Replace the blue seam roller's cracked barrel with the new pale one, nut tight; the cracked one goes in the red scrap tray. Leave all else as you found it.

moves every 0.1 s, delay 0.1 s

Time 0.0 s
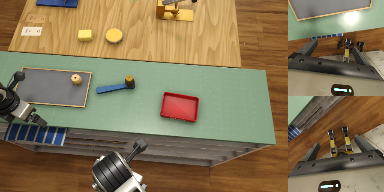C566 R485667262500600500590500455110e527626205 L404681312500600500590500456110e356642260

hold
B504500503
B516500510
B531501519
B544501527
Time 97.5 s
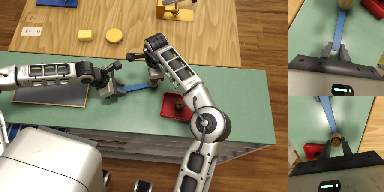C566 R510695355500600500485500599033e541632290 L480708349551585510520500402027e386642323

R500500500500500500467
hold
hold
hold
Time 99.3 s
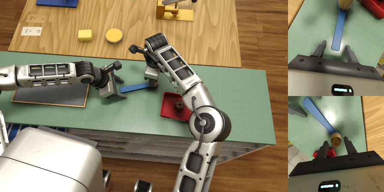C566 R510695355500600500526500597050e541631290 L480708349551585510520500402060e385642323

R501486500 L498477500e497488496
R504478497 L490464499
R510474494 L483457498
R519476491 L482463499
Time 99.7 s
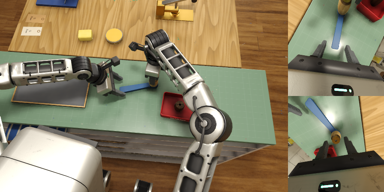C566 R512688354500600500526500597050e542627288 L477696349551585510520500402060e380637319

R524481488 L486475499
R522488490 L493487500
R514492494
R507497497
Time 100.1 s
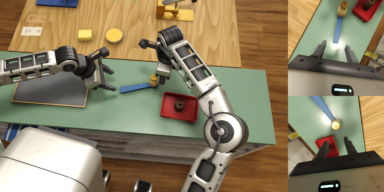C566 R520681350500600501526499597050e548624283 L472686349551585510519500402060e377635317

R502499499 L500501500
hold
hold
hold
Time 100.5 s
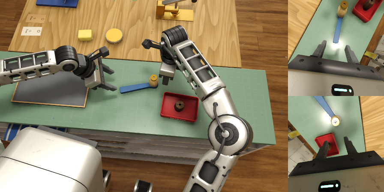C566 R522680349500600500526500597050e549623283 L472686349551585510520500402060e377635317

hold
hold
hold
hold
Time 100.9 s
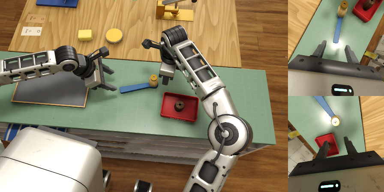C566 R522680349500600500526500597050e549623283 L472686349551585510520500402060e377635317

hold
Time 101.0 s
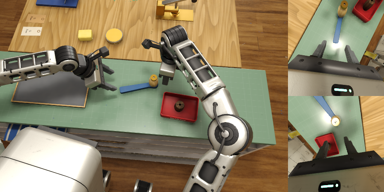C566 R522680349500600500526500597050e549623283 L472686349551585510520500402060e377635317

hold
hold
hold
hold
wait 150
done
